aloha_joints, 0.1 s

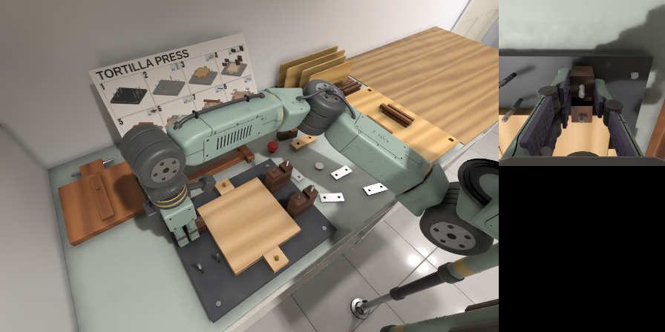R joints -13 106 -82 82 105 -100 8, 541 468 941, 0 0 -100, 100 0 0, 25. Torso joints 597. Base. Camera 283 487 1444, 51 -37 -78, -56 -83 3
[-0.228, 1.844, -1.431, 1.434, 1.828, -1.738, 0.138, 0.21, 0.597, 0.000, 0.000, 0.000]

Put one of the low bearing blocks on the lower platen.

[-0.228, 1.843, -1.431, 1.435, 1.827, -1.737, 0.138, 0.32, 0.597, 0.000, 0.000, 0.000]
